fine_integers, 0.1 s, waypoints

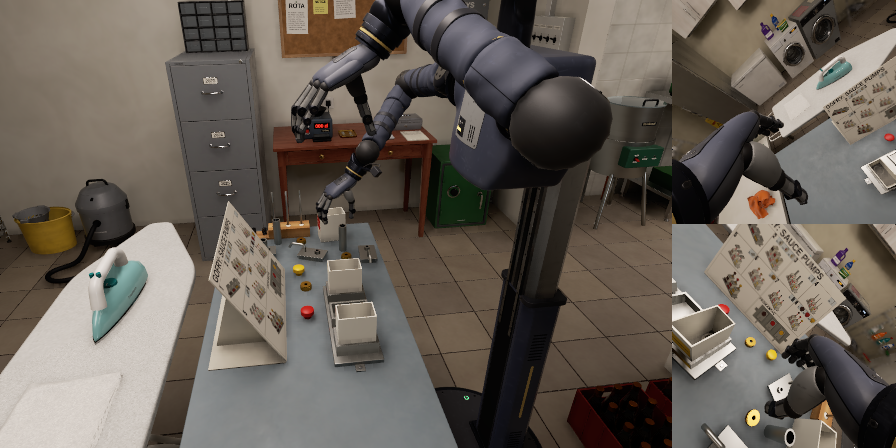R 386 -301 192, 1 0 -100, 97 26 1, 72, tips 15 3 124, 21 90 125, 4 90 126, -13 91 121, -28 92 108. L 441 218 611, 0 0 -100, -100 0 0, 96, tips 15 12 123, 21 -106 124, 4 -106 125, -13 -107 122, -28 -104 102. Base. Camera 514 927 807, -9 -88 -46, -99 11 -2
38562,-30057,19166,19143,24855,59,7209,1494,311,12444,2065,9031,12541,353,9009,12562,-1306,9056,12139,-2783,9193,10827,44087,21780,61141,22212,-22208,-10,9600,1508,1202,12308,2107,-10567,12423,400,-10621,12530,-1251,-10690,12154,-2811,-10438,10221,0,0,0

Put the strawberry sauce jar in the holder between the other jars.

38783,-31821,19136,21118,23190,41,7200,1500,339,12446,2062,9048,12540,358,9102,12558,-1303,9073,12138,-2771,9201,10856,44201,21840,61148,22214,-22208,-15,9600,1507,1202,12308,2107,-10567,12423,400,-10621,12530,-1251,-10690,12154,-2812,-10438,10221,29,0,4
